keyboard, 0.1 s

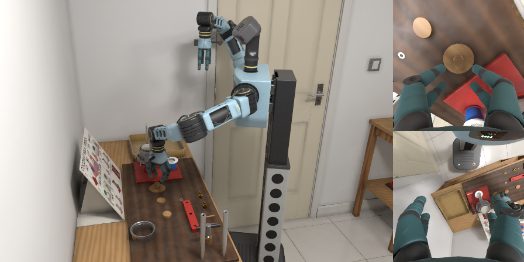R 44 441 1838, 0 100 0, -13 0 -99, 112, tips 19 -66 131, 19 66 131, -19 66 131, -19 -66 131. L -167 892 1507, 1 100 0, -85 1 53, 46, tips 19 31 131, 19 -31 131, -19 -31 131, -19 31 131. Base. Camera 967, 0 40 92, 100 -1 0

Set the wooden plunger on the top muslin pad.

L> x1
